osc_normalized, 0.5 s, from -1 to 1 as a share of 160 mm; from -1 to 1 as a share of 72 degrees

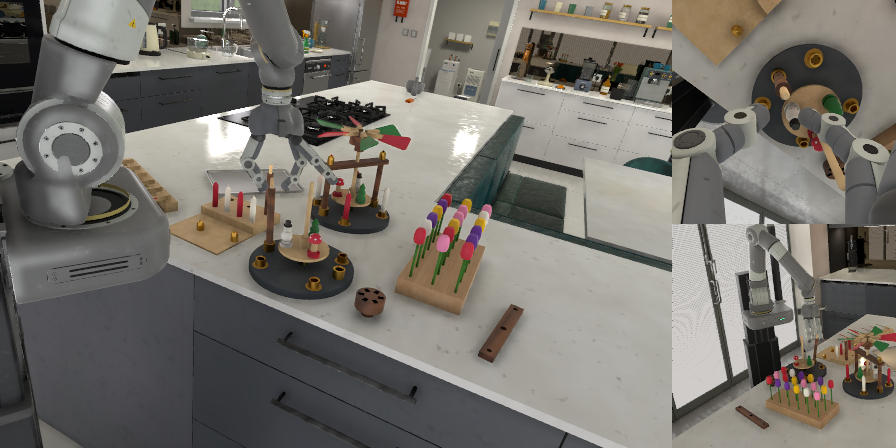R 458 159 189, 6 -1 -100, 96 -28 6, 28, tips 0 -27 176, 30 122 159, 0 25 178, -30 124 157. Base. Camera -23 -698 569, 56 71 -43, 82 -56 14

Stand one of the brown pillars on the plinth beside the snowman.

[0.001, 0.002, 0.213, 0.000, 0.000, 0.000, 0.62, 0.000, 0.000, 0.000, 0.000, 0.000, 0.000, 0.000, 0.000, 0.000, 0.000, 0.000, 0.000, 0.000, 0.000, 0.000]
